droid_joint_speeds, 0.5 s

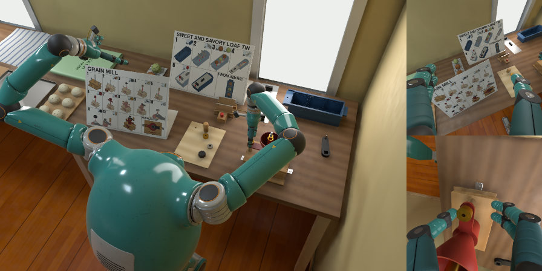R joints 104 51 -86 83 -73 92 -147, 495 -161 133, -21 -7 -98, 92 32 -22, 59, tips 0 -39 145, 12 37 147, -12 37 146. L joints 95 131 -30 122 -62 75 -74, 341 365 512, 79 -7 -61, -22 -96 -18, 126, tips 0 75 145, 12 -74 147, -12 -74 147. Torso joints 463. Base. Camera -409 -516 1338, 53 35 -77, 51 -86 -4

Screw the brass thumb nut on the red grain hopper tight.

[0.02, -0.17, 0.01, -0.22, 0.00, 0.03, -0.04, 0.61, 0.000, 0.000, 0.000, 0.000, 0.000, 0.000, 0.000, 0.000, 0.000, 0.00, -0.01, 0.01, 0.00, 0.00, 0.00, 0.00, 0.00, 0.000, 0.000, 0.000, 0.000, 0.000, 0.000, 0.000, 0.000, 0.000, 0.000, 0.000, 0.000, 0.000]
